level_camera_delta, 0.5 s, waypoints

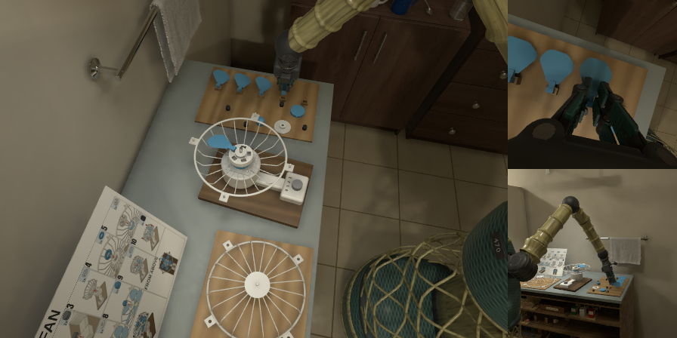R 143 861 851, 7 95 31, 98 -1 -18, 13. Base. Camera 939, 3 86 50, 100 -4 0

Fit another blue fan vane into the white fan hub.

R480430450502442501487 B500500500
